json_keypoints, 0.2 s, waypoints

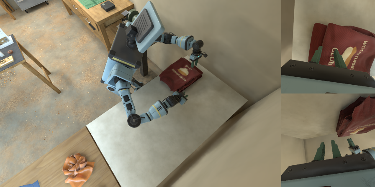R 576 -228 158, 56 63 -53, -75 66 -2, 22. L 658 123 132, 10 -25 -96, -70 -71 11, 38. Base. Camera 373 -818 1215, -14 46 -88, 98 17 -7
{"right": {"points": [508.6, -303.4, 222.7, 591.9, -241.6, 158.8, 560.4, -214.0, 158.2]}, "left": {"points": [646.4, 152.3, 247.9, 637.7, 102.0, 135.4, 678.5, 143.2, 129.0]}, "base": [0.0, 0.0, 0.000]}

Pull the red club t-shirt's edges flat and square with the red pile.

{"right": {"points": [508.6, -303.4, 223.3, 591.9, -241.6, 159.5, 560.4, -214.0, 158.8]}, "left": {"points": [657.7, 165.8, 237.8, 652.7, 106.7, 130.1, 691.6, 143.6, 121.6]}, "base": [0.0, -0.1, 0.000]}
